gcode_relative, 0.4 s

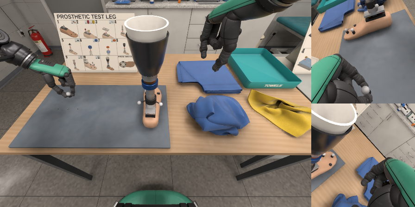R 418 -129 1106, -1 0 -100, 97 26 -1, 24, tips 15 20 124, 15 74 125, 6 44 74, -10 40 66, -22 39 59. L 484 336 919, -20 -6 -98, -32 95 1, 2, tips 15 -34 124, 16 -58 126, 7 -45 64, -10 -42 57, -22 -41 52. Base. Head 0 42. Camera 147 0 1268, 64 0 -77, 0 -100 0

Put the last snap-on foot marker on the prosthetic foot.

T1 G91 G1 X0.0 Y0.0 Z0.0 A0.0 B0.0 C0.0 S24.7
T2 G91 G1 X20.1 Y-93.8 Z12.8 A0.1 B0.2 C-5.1 S0.0
